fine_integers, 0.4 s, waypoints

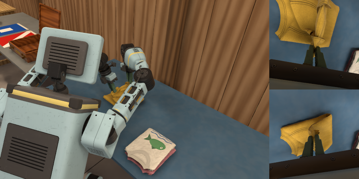R 592 -205 114, -27 -18 -95, -41 -87 28, 7. L 465 -143 116, 5 -33 -94, -46 -85 27, 7. Base. Camera -501 -548 872, 78 22 -58, 29 -96 3
59185,-20511,11429,28122,-6573,-3233,713,46503,-14291,11618,27438,-6547,1803,747,0,0,0

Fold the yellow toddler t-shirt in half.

59408,-20190,11139,28051,-6565,-3237,531,46685,-13961,11366,27372,-6524,1795,552,0,0,0
